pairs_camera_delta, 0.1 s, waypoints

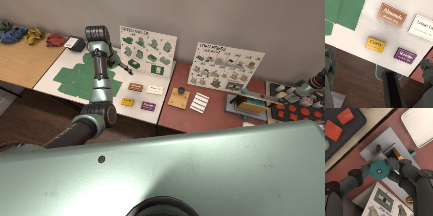R 700 -51 699, 0 40 92, -80 55 -24, 26, tips 0 -23 146, 12 20 147, -12 21 147. L -252 -192 699, 0 40 92, 99 -10 4, 126, tips 0 75 145, 12 -74 147, -12 -74 147. Base. Camera 832, 0 -39 -92

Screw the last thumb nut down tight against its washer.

R: position x=+1 y=+0 z=+0 rotation rx=+0.0 ry=+7.9 rz=+17.3 grip=-4 thumb thumb_x=+0 thumb_y=+0 thumb_z=+0 index index_x=+0 index_y=-4 index_z=+0 middle middle_x=+0 middle_y=-1 middle_z=+0 | L: position x=+0 y=+0 z=+0 rotation rx=+0.1 ry=+0.1 rz=+0.0 | base forward=+0 left=+0 turn_left=+0.0
